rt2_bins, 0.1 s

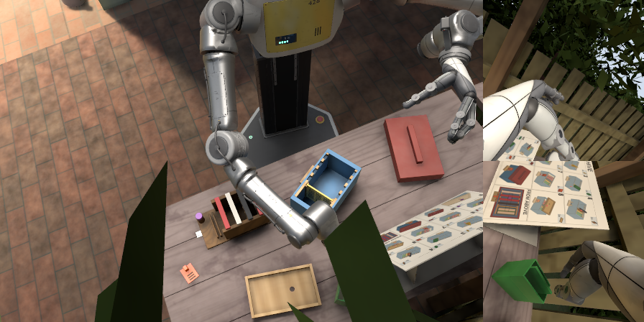R 858 -53 150, 59 -24 -77, 48 87 9, 8, tips 16 33 134, 17 68 135, 7 47 80, -11 43 71. L 623 151 593, 42 -85 -30, -91 -40 -13, 104, tips 9 10 133, 25 -112 135, 6 -113 135, -11 -113 131. Base. Camera 1016 -275 1405, -45 0 -90, 22 97 -11

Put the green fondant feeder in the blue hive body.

0 128 128 128 128 128 128 236 128 128 128 128 128 128 128 128 128 128 128 128 128 128 128 128 128 128 0 128 128 128 128 128 128 128 128 128 128 128 128 128 128 128
